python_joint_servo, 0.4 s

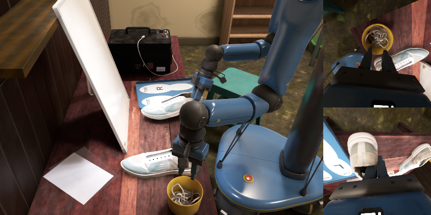R joints -39 -5 103 9 -72 4, 382 71 98, 23 38 -90, -58 79 18, 9. L joints 51 4 104 0 -109 -152, 319 508 145, 0 0 -100, 98 -20 0, 30. Torso joints 497. Base. Camera 239 1090 825, 22 -77 -60, -96 -28 1
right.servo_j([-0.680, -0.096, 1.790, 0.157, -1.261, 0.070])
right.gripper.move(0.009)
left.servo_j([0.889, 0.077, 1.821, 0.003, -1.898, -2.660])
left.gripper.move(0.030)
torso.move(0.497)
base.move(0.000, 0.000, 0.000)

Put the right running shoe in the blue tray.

right.servo_j([-0.645, -0.120, 1.839, 0.155, -1.266, 0.032])
right.gripper.move(0.000)
left.servo_j([0.883, 0.068, 1.830, 0.010, -1.899, -2.595])
